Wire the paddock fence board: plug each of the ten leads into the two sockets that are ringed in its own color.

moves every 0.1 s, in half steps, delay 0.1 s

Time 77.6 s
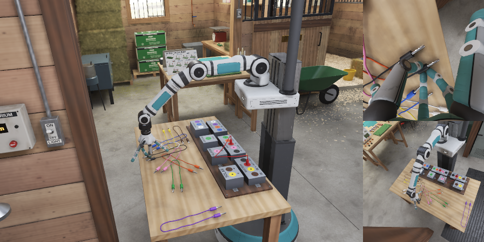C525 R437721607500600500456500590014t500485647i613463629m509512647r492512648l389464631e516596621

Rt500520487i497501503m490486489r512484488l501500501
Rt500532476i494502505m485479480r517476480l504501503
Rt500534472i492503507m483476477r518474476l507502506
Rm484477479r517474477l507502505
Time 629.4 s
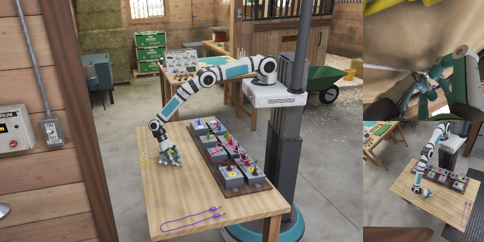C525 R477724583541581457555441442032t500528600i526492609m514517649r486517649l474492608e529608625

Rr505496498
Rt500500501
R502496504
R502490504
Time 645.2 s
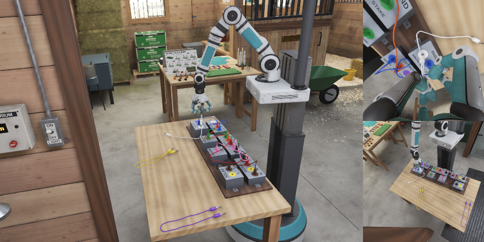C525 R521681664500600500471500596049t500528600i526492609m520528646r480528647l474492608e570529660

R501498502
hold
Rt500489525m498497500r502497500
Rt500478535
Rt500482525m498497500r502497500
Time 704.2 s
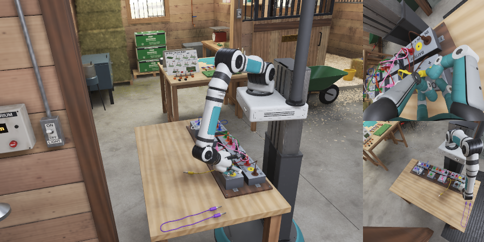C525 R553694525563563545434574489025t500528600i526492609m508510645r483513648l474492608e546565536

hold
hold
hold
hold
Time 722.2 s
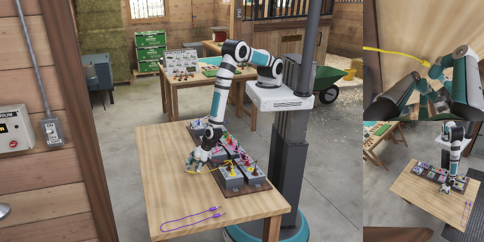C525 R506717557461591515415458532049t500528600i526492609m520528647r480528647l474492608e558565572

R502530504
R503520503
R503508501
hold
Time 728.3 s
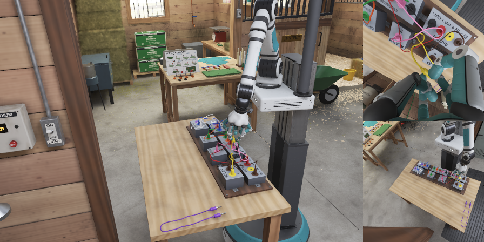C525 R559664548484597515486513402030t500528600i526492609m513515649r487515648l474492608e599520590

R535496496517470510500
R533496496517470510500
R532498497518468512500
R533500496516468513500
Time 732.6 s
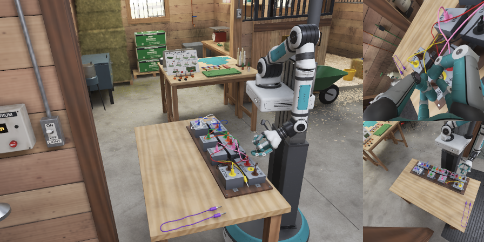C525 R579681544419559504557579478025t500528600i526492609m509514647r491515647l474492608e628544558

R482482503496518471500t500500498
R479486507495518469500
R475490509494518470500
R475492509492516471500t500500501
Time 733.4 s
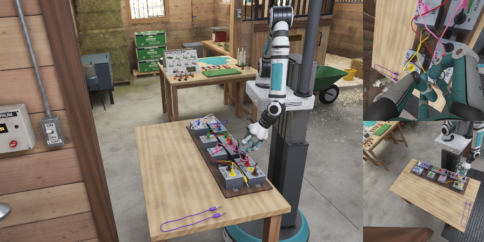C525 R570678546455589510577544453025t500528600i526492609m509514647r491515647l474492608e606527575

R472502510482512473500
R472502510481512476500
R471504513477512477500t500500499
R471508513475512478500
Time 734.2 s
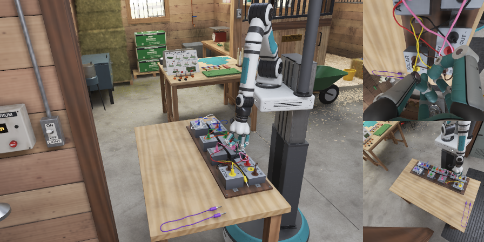C525 R559682549485598484575501434025t500528599i526492609m509514647r491515647l474492608e590525586

R485508505486502497500
R485508506485504500500
R490514507482504499500
R491528508476502500500
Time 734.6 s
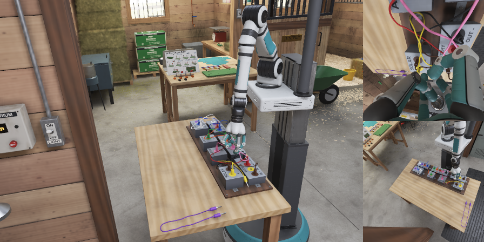C525 R556685550488595471573489432025t500528600i526492609m509514647r491515647l474492608e582527588

R489534509474502500500t500500499
R492520506
hold
R503496501498500501500t500500501
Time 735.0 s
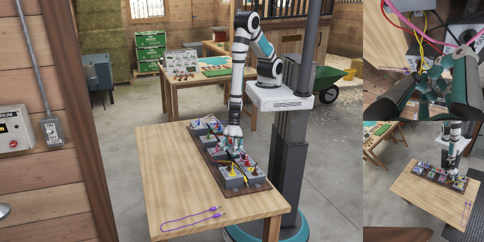C525 R554690550488591461572481433025t500528599i526492609m509514647r491515647l474492608e574532587

hold
hold
hold
hold
R505498502
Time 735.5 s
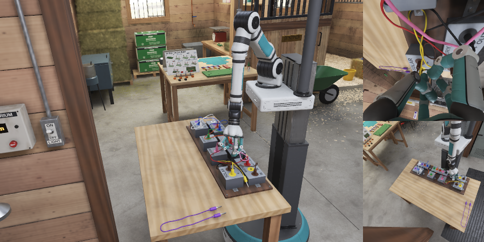C525 R554690550487591460572481433025t500528600i526492609m509514647r491515647l474492608e574532587

Rt500500499
hold
Rt500500499
hold
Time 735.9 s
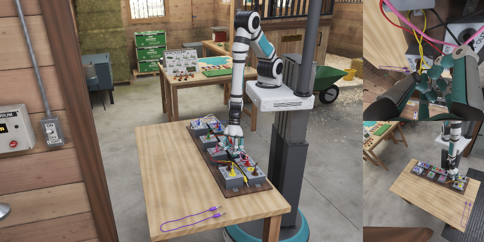C525 R555690550487591460572481433025t500528599i526492609m509514647r491515647l474492608e575532587

Rm504503500r496503500
Rt500500501
Rm504503500r496504500
Rm503504500r497503500
hold
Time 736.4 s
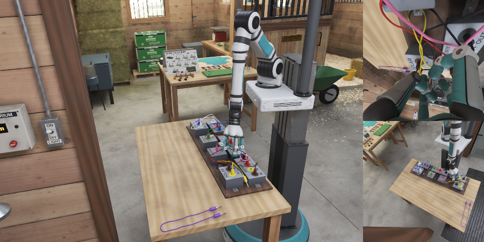C525 R555690550487591460572481433031t500528600i526492609m512517647r487518647l474492608e575532587

Rm502502499
Rt500500499
hold
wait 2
R499518494t500500501
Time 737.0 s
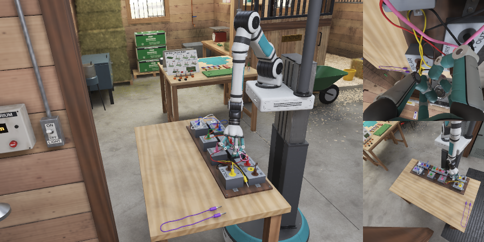C525 R555690550487591460572481433035t500528599i526492609m514519646r486519647l474492608e575532587

R498536486
R497538484
R497530488
R498520494
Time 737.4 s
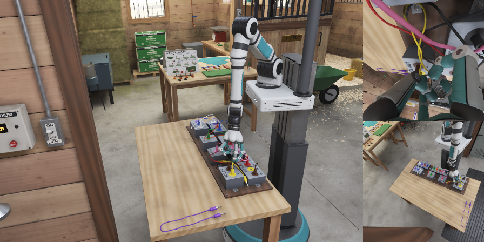C525 R554698547487591461572481433035t500528600i526492609m514519646r486519647l474492608e571539581

R499512498
R502504499
Rt500500499
hold
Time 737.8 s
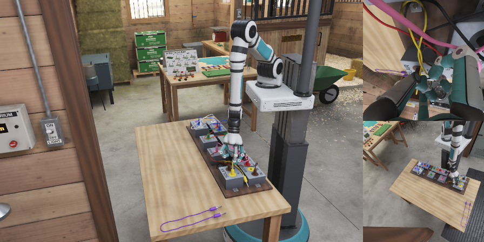C525 R554699546487591460572481433035t500528599i526492609m514519646r486519647l474492608e570541579

hold
R501500502t500500501m496496500r503496500
hold
Rm497496500r503496500
Rm497495500r503495500
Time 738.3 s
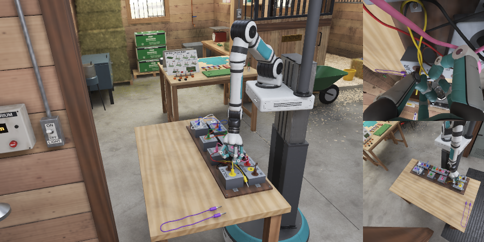C525 R553700546487591460572481433030t500528600i526492609m512517646r488517647l474492608e570541579

Rm497495500r503495500
Rm497495500r503496500
Rt500500499m497496500r503496500
hold
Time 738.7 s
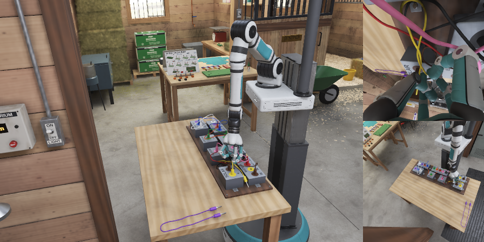C525 R553700546487591460572481433023t500528600i526492609m509512647r490512647l474492608e570541579

hold
Rr502499499
Rt500500501
hold
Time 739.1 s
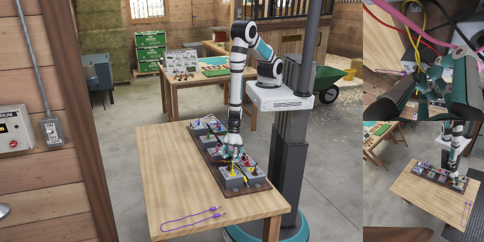C525 R553700546487591460572481433021t500528599i526492609m509510647r491510648l474492608e570541579

R503492501
R504482500499500503500
R507474497502496504500
R508468494507490506500
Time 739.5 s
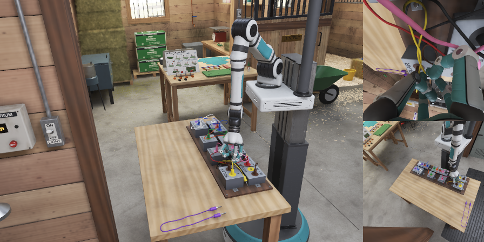C525 R554697546487591460572482433021t500528600i526492609m508510647r491510648l474492608e571540580

R510464489513484510500t500500499
R513460484518478512500
R515458478522476510500
R515456478522474510500
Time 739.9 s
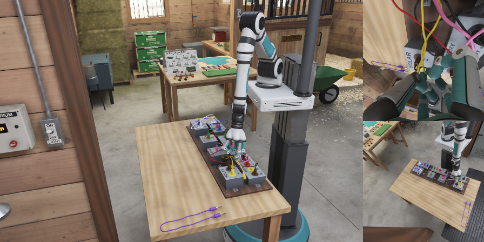C525 R556690543485594469582494443021t500528600i526492609m508510647r491510648l474492608e579533581

R516456478522474506500
R517456479522476501500t500500501
R515456478520480500500
R515456480521480498500
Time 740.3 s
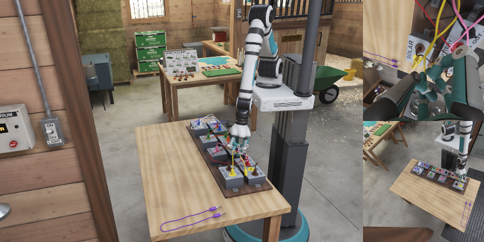C525 R560679538486598483592506460021t500528600i526492609m509510647r491510648l474492608e591525584

R514456483519482494500
R510458489516486491500
R507464497513488490500t500500499
R503468501510490489500
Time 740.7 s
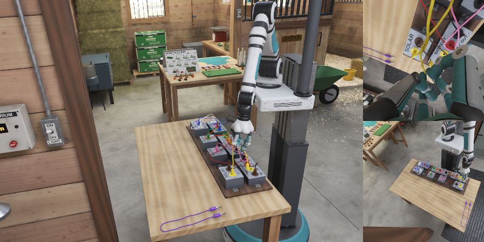C525 R562671535492599494596506471021t500528600i526492609m508510647r491510648l474492608e594523586

R501472502509494490500
R503478501507496491500
R503484501504496494500
Rt500500501
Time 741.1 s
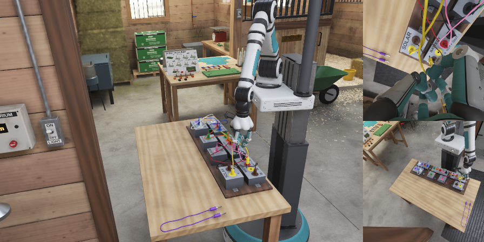C525 R563666535499600500597500476021t500528599i526492609m508510647r491510648l474492608e595522588

hold
hold
hold
R501498502
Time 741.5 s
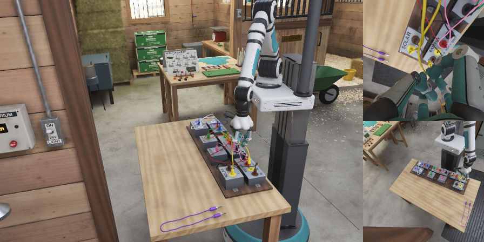C525 R563666535500600500597500477021t500528600i526492609m508510647r491510648l474492608e595522588

Rt500500499
hold
hold
hold
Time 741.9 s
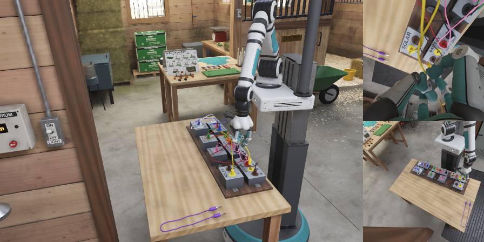C525 R563666535500600500597500477021t500528599i526492609m508510647r491510648l474492608e595522588

hold
Rt500500501
hold
hold
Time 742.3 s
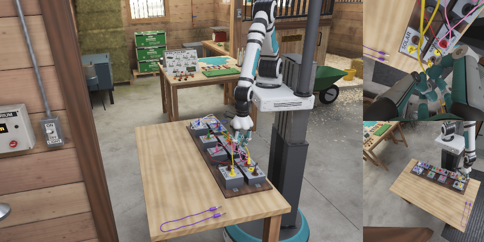C525 R563666535500600500597500477021t500528600i526492609m508510647r491510648l474492608e595522588

hold
Rt500500499
hold
hold
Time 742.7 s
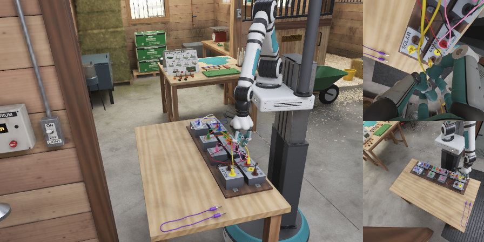C525 R563666535500600500597500477021t500528600i526492609m508510647r491510648l474492608e595522588

hold
Rt500500501
hold
hold
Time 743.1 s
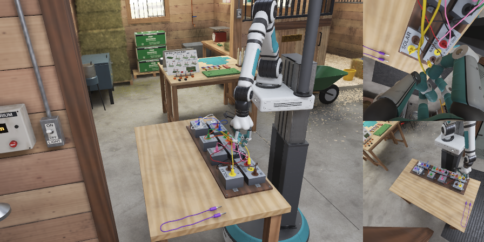C525 R563666535500600500597500477021t500528600i526492609m508510647r491510648l474492608e595522588

hold
hold
Rt500500499
hold
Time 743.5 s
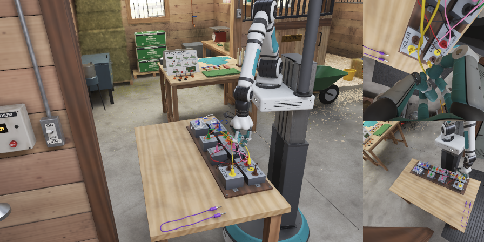C525 R563666535500600500597500477021t500528601i526492609m508510647r491510648l474492608e595522588

hold
hold
hold
hold
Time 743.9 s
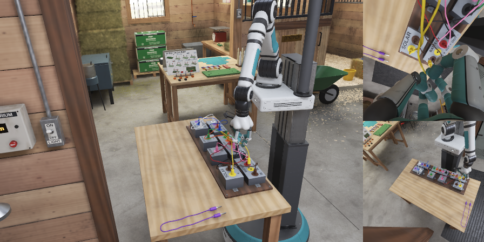C525 R563666535500600500597500477021t500528599i526492609m508510647r491510648l474492608e595522588

hold
hold
hold
hold
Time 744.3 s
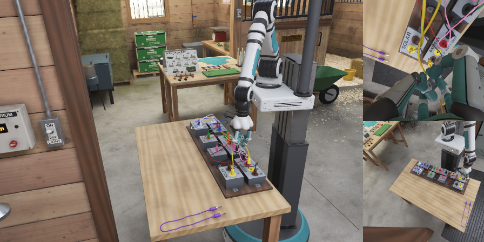C525 R563666535500600500597500477021t500528600i526492609m508510647r491510648l474492608e595522588

Rt500500499
hold
Rt500500501
Rt500500501
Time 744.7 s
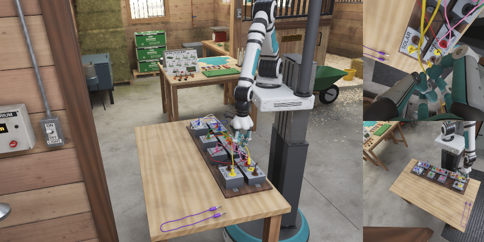C525 R563666535500600500597500477021t500528599i526492609m508510647r491510648l474492608e595522588

hold
hold
hold
hold
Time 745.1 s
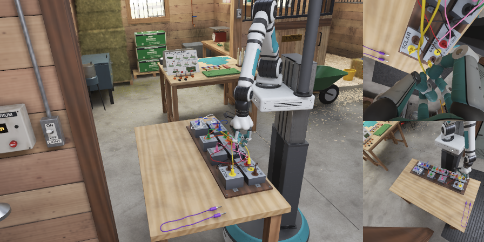C525 R563666535500600500597500477021t500528600i526492609m508510647r491510648l474492608e595522588

hold
R502498506t500500499
R504500509
R508502514
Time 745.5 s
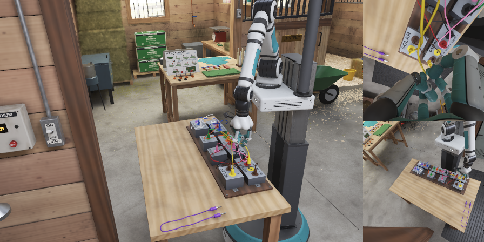C525 R563666536500600500597500477021t500528599i526492609m508510647r491510648l474492608e595522588

R511504519t500500501
R513508525
R515512529
R516516532
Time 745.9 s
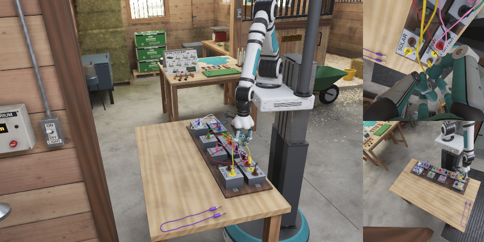C525 R565668540500600500597500477021t500528600i526492609m508510647r491510648l474492608e595521589

R514518531
R512516528
R511514521t500500499
R509510516
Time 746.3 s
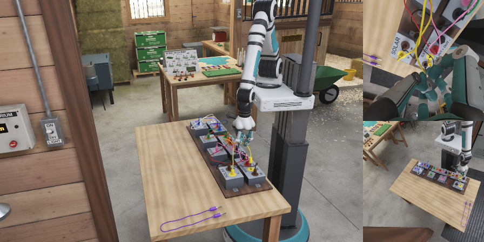C525 R568672546500600500597500477021t500528600i526492609m508510647r491510647l474492608e595521590

R505506511
R503502507t500500501
hold
R501498502
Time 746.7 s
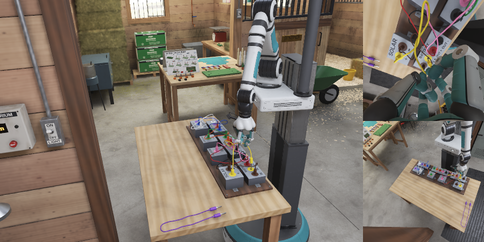C525 R569673547500600500597500477021t500528600i526492609m508510647r491510647l474492608e595521589

hold
hold
Rt500500499
hold
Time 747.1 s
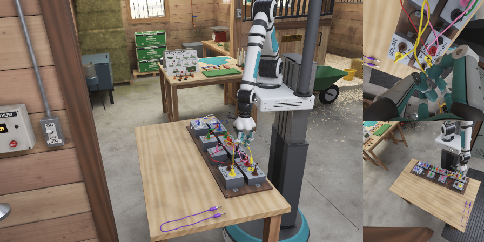C525 R568673547500600500597500477021t500528600i526492609m508510647r491510647l474492608e595521589

hold
R502502504
R501504506t500500501
R501504506
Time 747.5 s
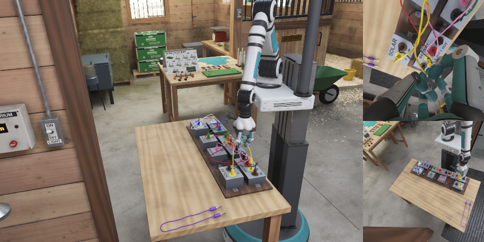C525 R568674547500600500597500477021t500528599i526492609m508510647r491510647l474492608e595521589

R502504504
R501504502
R501504502
R501504502t500500499
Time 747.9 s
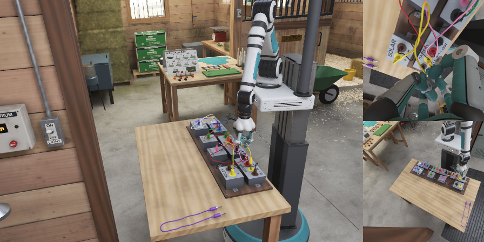C525 R568675548500600500597500477021t500528600i526492609m508510647r491510647l474492608e594522588

R501506502
R501506497
R504506494
R505504491t500500501
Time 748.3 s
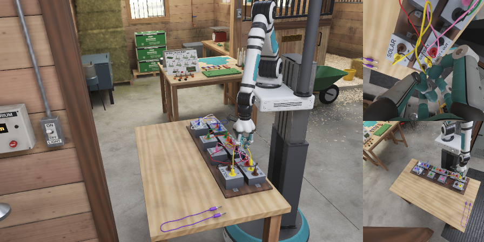C525 R569677547500600500597500477021t500528599i526492609m508510647r491510647l474492608e593523587

R506504493
R503504497
hold
R501500502
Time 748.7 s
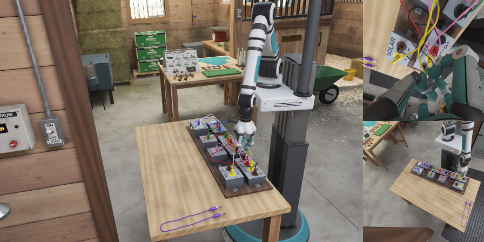C525 R569678545500600500597500477021t500528600i526492609m508510647r491510647l474492608e593524585

Rt500500499
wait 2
Rm503505500r498505500
Rt500500501
Rm503505500r498505500
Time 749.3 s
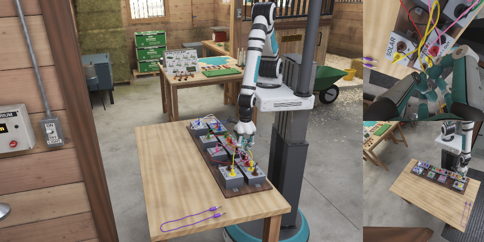C525 R569678545500600500597500477023t500528599i526492609m510512647r490512647l474492608e593524585

Rm503505500r497505500
Rm503505500r497505500
Rm503505500r497505500
Rt500500499m503505500r497505500
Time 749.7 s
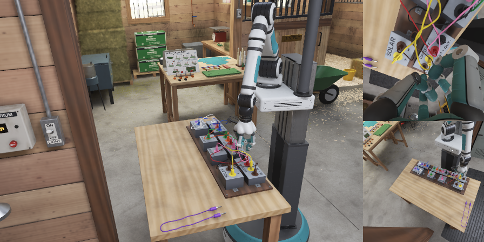C525 R569678545500600500597500477033t500528601i526492609m513518647r487518647l474492608e593524585

Rm503505499r497505499
Rm503505499r497505499
Rm504505500r496505499
Rm505506501r495506500
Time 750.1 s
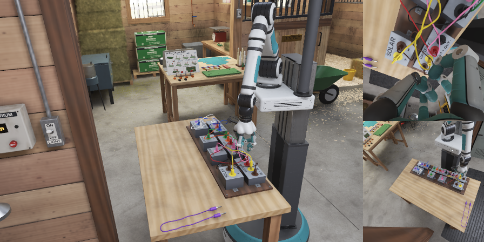C525 R569678545500600500597500477040t500528599i526492609m516523646r484523646l474492608e593524585

Rt500500501
R505498502m502503500
R525490498
R546490491
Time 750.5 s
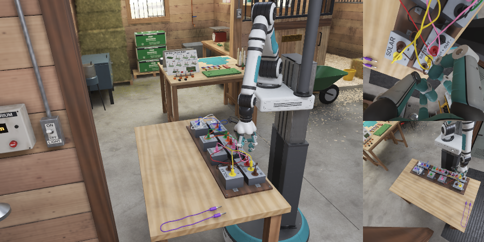C525 R570678545500600500597500477048t500528600i526492609m520527647r480528646l474492608e593524585

R551528491
R541566493
R522552495
R506516499
